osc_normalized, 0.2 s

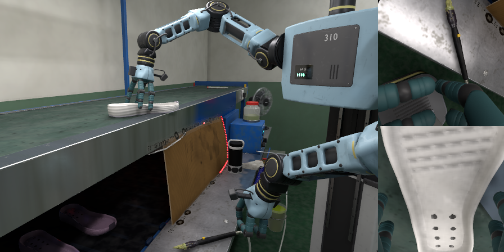R 520 -395 1110, 22 3 -97, -14 99 0, 112, tips 18 -67 131, 19 66 131, -19 66 131, -19 -66 131. L 332 -17 815, 14 -49 -86, -29 -85 43, 0, tips 1 0 132, 19 -13 106, -19 -13 105, -19 12 106. Camera 718 503 1220, -39 -90 -21, -92 40 0

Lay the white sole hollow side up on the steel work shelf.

[0.003, -0.003, -0.020, 0.000, 0.000, 0.000, -1.00, 0.000, 0.000, 0.000, 0.000, 0.000, 0.000, 0.000, 0.000, 0.000, 0.000, 0.000, 0.000, 0.000, 0.000, 0.000, 0.000, 0.000, 0.000, 1.00, 0.000, 0.000, 0.000, 0.000, 0.000, 0.000, 0.000, 0.000, 0.000, 0.000, 0.000, 0.000]
